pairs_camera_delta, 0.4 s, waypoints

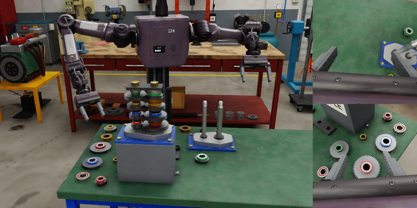R -286 57 1411, 46 81 -36, -81 22 -54, 70. L 475 -117 1440, 0 93 -36, -100 1 3, 110. Base. Camera 719, -2 -93 -36

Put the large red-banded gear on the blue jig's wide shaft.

R: position x=+17 y=+107 z=+25 rotation rx=-2.7 ry=+2.2 rz=-0.9 | L: position x=+0 y=+0 z=+0 | base forward=+0 left=+0 turn_left=+0.0
